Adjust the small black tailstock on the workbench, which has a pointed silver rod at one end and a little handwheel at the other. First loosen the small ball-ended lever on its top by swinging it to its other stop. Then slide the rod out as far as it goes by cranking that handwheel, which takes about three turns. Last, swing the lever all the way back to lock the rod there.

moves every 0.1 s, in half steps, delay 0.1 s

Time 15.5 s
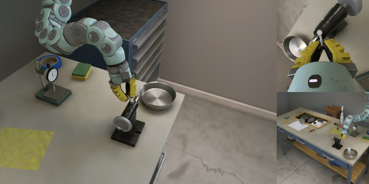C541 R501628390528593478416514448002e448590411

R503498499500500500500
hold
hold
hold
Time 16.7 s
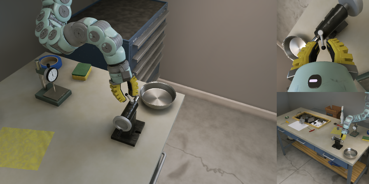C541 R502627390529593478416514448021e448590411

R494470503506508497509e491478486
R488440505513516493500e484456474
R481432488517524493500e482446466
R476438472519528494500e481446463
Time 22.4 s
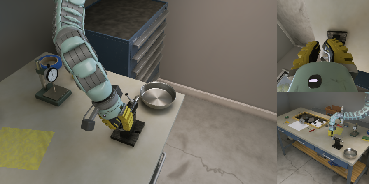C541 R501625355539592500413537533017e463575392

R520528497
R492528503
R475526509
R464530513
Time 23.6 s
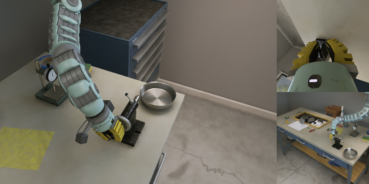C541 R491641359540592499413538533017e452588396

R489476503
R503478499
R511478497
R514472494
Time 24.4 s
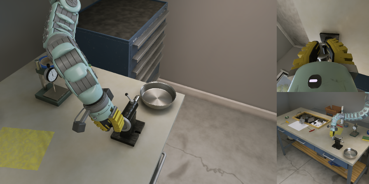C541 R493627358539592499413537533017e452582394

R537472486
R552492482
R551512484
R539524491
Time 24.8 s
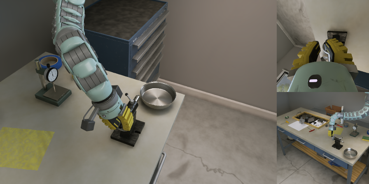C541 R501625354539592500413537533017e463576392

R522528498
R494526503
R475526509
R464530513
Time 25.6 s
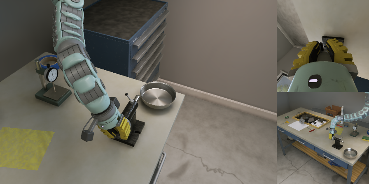C541 R496639357540592499413538533016e458585394

R477526509
R472506510
R469488511
R477476509
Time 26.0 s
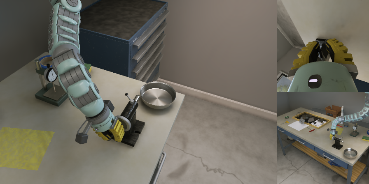C541 R491641359540592499413538533017e452589396

R489474503
R501478498
R512480495
R514472494
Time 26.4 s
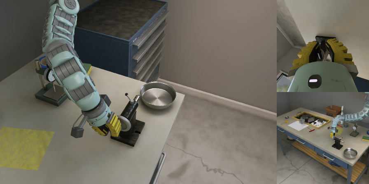C541 R491636359539592499413537533016e450587396

R514466496
R509460496
R512452495
R523456490
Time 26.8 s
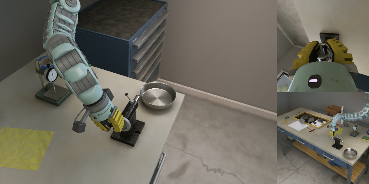C541 R493628358539592499413537533017e452582394

R537470486
R552490482
R551512484
R539524491500498500500
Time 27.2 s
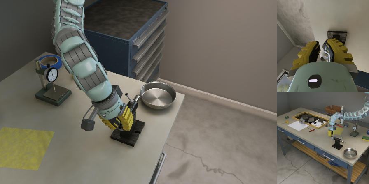C541 R501625355539592500413537533017e463576392

R522528498
R495528504
R475526509
R464530513
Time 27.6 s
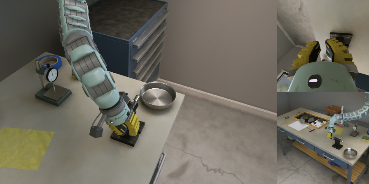C541 R501630355539592500413537533016e463578392

R468536513
R477540509
R480542508
R486526504
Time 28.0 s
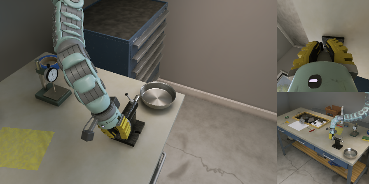C541 R496638357540592500413538532016e458585394

R492508503
R495500502
hold
hold
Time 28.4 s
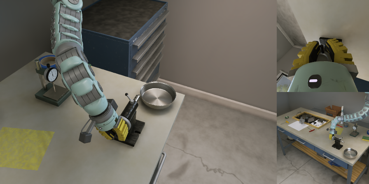C541 R495639357540592500413538533017e457586395

hold
R492474503500502500510
R484448505
R479432505493490501500
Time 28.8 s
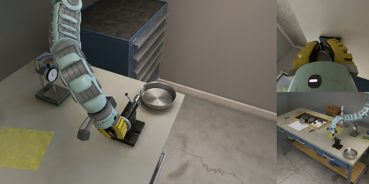C541 R493634358539592499413537533022e453585395

R480426508490478502500
R488422523488470501500
R497418537488468501500
R502418544490468502500
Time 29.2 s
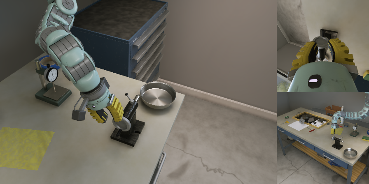C541 R490618363538592498408538513028e445579395

R502418544490470502500
R504418545489468503500
R504428545489468503500
R512468542488468501500
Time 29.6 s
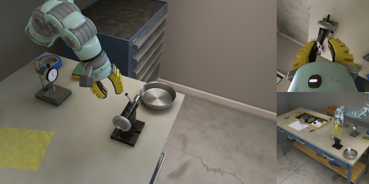C541 R490601373536593498407536488028e442571394

R517518545488468501500
R523542546490468502500
R524544544489470503500
R522542541489472503500e502516522
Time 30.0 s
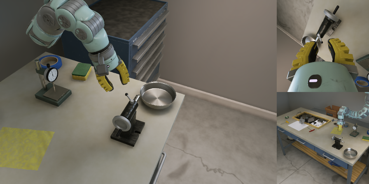C541 R495608382535594498412532464028e443576398

R519538537490474502500
R515528528491478500500
R512520520494484499500
R508510511496492500500
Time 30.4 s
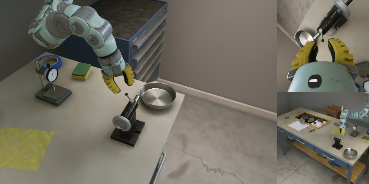C541 R498614388534594497419528448028e444579402

hold
hold
hold
R503518499495502497500
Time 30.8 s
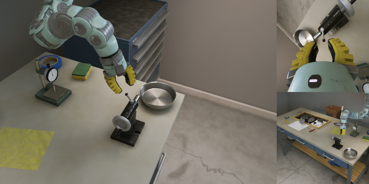C541 R499615389534594497419527447028e444579402

R507534499489504492500
R506540501487504491500e487538525
R507534499487504491500
R510530498490502493500
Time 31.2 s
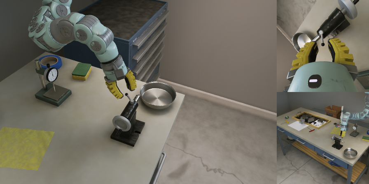C541 R500622389539591488420528447028e442586406

R508526497
R506516497
R504512497
hold
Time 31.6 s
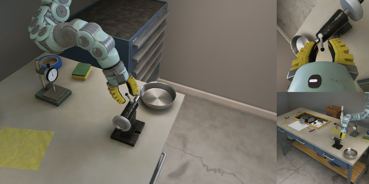C541 R502626388541590486420528447028e442588408

hold
R500500500
hold
R500500500500502500472
R500502500
R500502500499502502500
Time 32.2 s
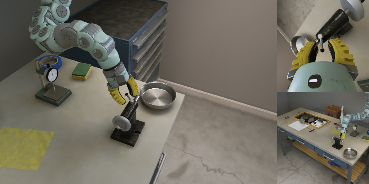C541 R502626388541590485420528447028e442588408

hold
hold
hold
hold
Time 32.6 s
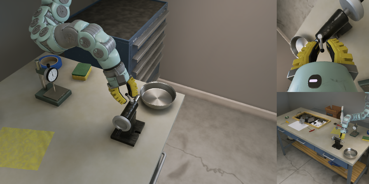C541 R502627388540590485419527448012e443588408

R496504498498492504500
R494504495496480507500
R494502495494472508500
R494502495492468507500
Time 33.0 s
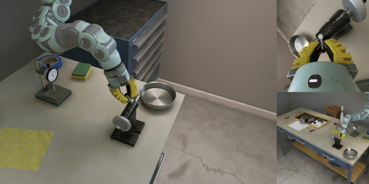C541 R502627388539591487424524440005e443588407

R494502495491466509500
R494502495490466511500e508504497
R494502495488466510500
R494502495486466509500
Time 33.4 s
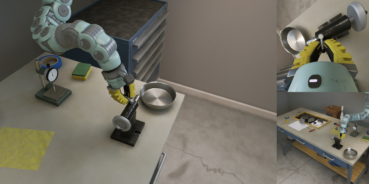C541 R501627387536593489439515422005e445588407

R496502495486466509500
R496502495486466509500
R496502495486468509500
R497502494486468506500
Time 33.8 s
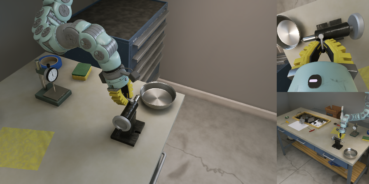C541 R500627386533594488459502409005e445587406

R497502494486466506500
R497502494485466503500e499508502
R497500494485468503500
R497502494485468503500
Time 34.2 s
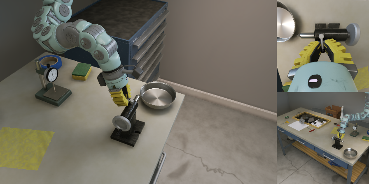C541 R500627384533593485482491402005e444588407

R498502495483468502500
R498500495484468501500
R498502495485466499500e487508502
R499502493485466499500
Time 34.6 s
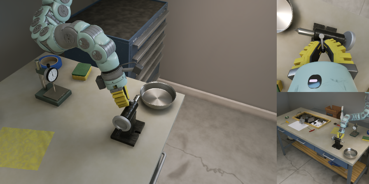C541 R499627383536592482505479402005e442588407

R499500493489466499500e494510499
R499500493496466500500
R499500493497470501500
R500500496499476502500
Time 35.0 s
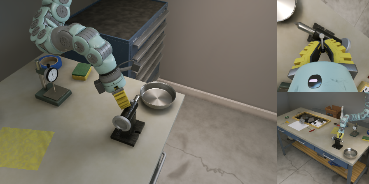C541 R500627381541590485528472408005e441589406

R499498497499486502500
hold
R500496500
R500496500500498500500
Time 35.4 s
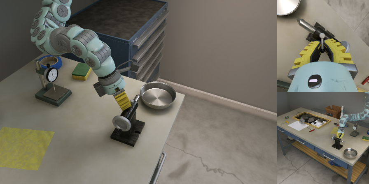C541 R499628381542590488535472410004e442589406

R501496498
R502496492500496500500
R506496480
R511496463498496499500
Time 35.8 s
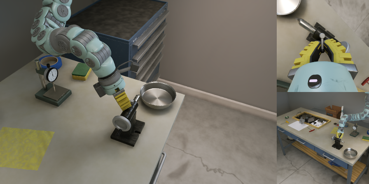C541 R500628380542590490537473411004e443589405

R516494443498494499500
R519494433498492499500
R520496432497490501500
R520498436497488501500
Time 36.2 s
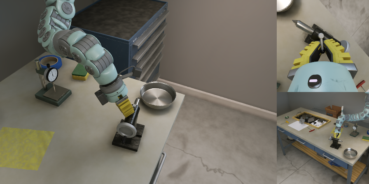C541 R502627371542590493544473414000e450587401

R524498436498488499500
R531494444501486498500
R531496446498488499500
R528496456498490499500
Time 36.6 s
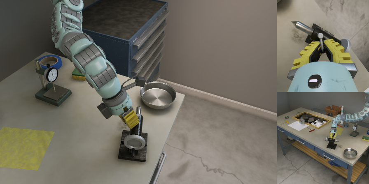C541 R506628359543590498552473419001e462581395

R525492470498492499500
R520490483
hold
hold
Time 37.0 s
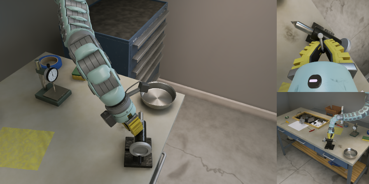C541 R508628356543590499555472421000e467577393

hold
R504496497500500500500
hold
hold
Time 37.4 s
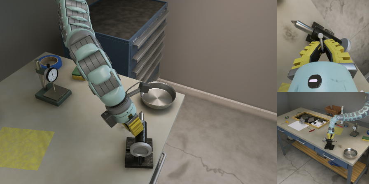C541 R508628356543590498555472422000e467577393

hold
R501498498500500500500
hold
hold
hold
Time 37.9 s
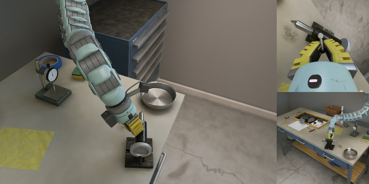C541 R508628356543590498556472422000e467578393

R501498498500500500500
hold
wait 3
R501498498502500501513
hold
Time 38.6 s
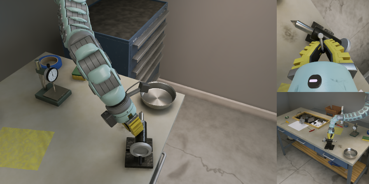C541 R508628356543590497556471422000e467578393

hold
hold
R500500500
hold
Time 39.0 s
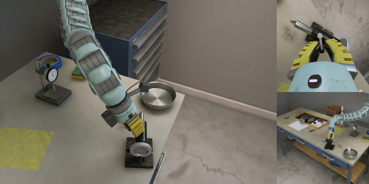C541 R509628355543590498556471422020e467578393

hold
R500502500500500500500
hold
hold
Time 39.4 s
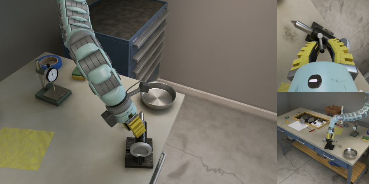C541 R509628356543590498556471422021e467578393

R493476501503500499540
R487450500503500499540
R481434497500500500540
R478432500502500501540
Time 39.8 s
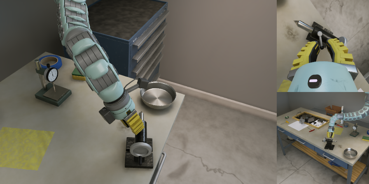C541 R506621356543590498556472422021e463575393

R478434500503500499540
R483436498501500498540
R487450500500500500540
R489462499500500500539
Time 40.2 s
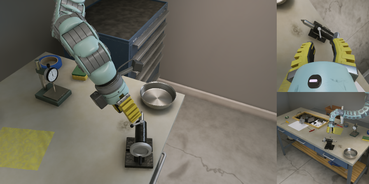C541 R502607356543590498555472422053e459569391

R495480502
hold
R500500500
hold
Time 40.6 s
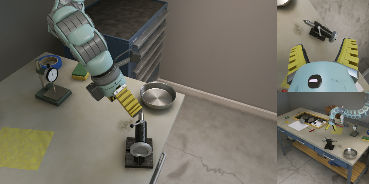C541 R501604356543590498555472422085e459567391

hold
hold
hold
hold
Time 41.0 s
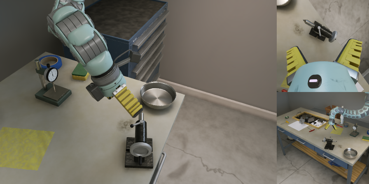C541 R501604356543590498555472422087e459567391

hold
hold
hold
hold
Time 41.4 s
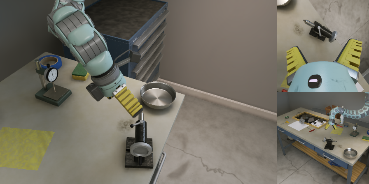C541 R501604356543590498555472422087e459567391

hold
hold
hold
hold
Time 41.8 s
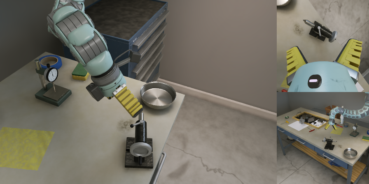C541 R501604356543590498555472422087e459567391

done
